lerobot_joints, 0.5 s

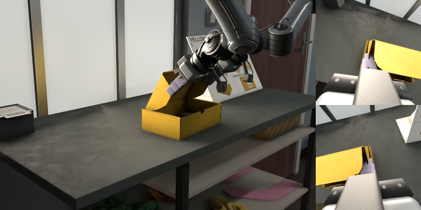R joints 9 14 -110 86 76 -47 31, 223 20 146, 71 15 -69, 18 -98 -3, 2. L joints -32 31 -60 102 66 -21 31, 174 218 145, 70 18 -69, 28 -96 3, 2. Torso joints 768. Base. Camera -664 906 384, 77 -58 -25, -60 -80 1
{"right_j1.pos": 9.4, "right_j2.pos": 13.7, "right_j3.pos": -109.7, "right_j4.pos": 85.9, "right_j5.pos": 75.6, "right_j6.pos": -46.6, "right_j7.pos": 31.0, "right_grip.pos": 2, "left_j1.pos": -31.9, "left_j2.pos": 31.4, "left_j3.pos": -60.2, "left_j4.pos": 101.7, "left_j5.pos": 66.4, "left_j6.pos": -21.0, "left_j7.pos": 31.0, "left_grip.pos": 2, "t1.pos": 767.8, "forward.pos": 0.0, "left.pos": 0.0, "turn_left.pos": 0.0}

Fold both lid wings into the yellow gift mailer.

{"right_j1.pos": -5.2, "right_j2.pos": 4.3, "right_j3.pos": -101.6, "right_j4.pos": 51.9, "right_j5.pos": 78.2, "right_j6.pos": -11.3, "right_j7.pos": 43.2, "right_grip.pos": 0, "left_j1.pos": -31.2, "left_j2.pos": 14.2, "left_j3.pos": -55.9, "left_j4.pos": 66.5, "left_j5.pos": 74.1, "left_j6.pos": 12.2, "left_j7.pos": 44.7, "left_grip.pos": 0, "t1.pos": 768.0, "forward.pos": 0.1, "left.pos": 0.0, "turn_left.pos": 0.0}
